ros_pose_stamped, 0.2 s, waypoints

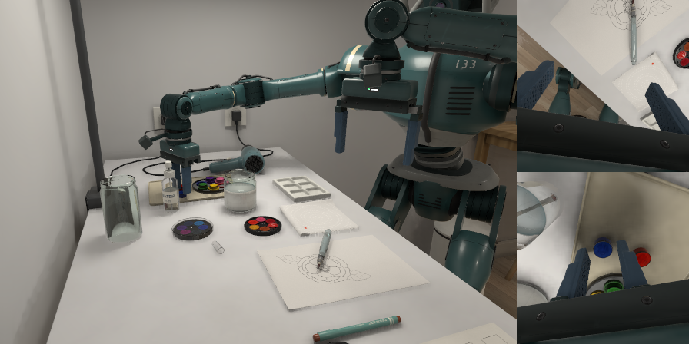R 498 -487 31, 0 -1 -100, -11 -99 1, 33. L 483 4 207, 0 0 -100, 0 -100 0, 110. Base. Camera 1094 232 379, -75 -58 -32, -62 79 0
right_pose: {position: {x: 0.4981, y: -0.4868, z: 0.0307}, orientation: {x: 0.999, y: -0.053, z: -0.001, w: 0.003}}
right_gripper: {position: 0.0334}
left_pose: {position: {x: 0.4828, y: 0.0040, z: 0.2074}, orientation: {x: 1.000, y: 0.000, z: 0.000, w: 0.000}}
left_gripper: {position: 0.1100}
base: {forward: 0.0000, left: 0.0000, turn_left: 0.000}

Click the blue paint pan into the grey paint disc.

right_pose: {position: {x: 0.4981, y: -0.4868, z: 0.0237}, orientation: {x: 0.998, y: -0.057, z: 0.000, w: 0.002}}
base: {forward: -0.0004, left: 0.0003, turn_left: 0.000}
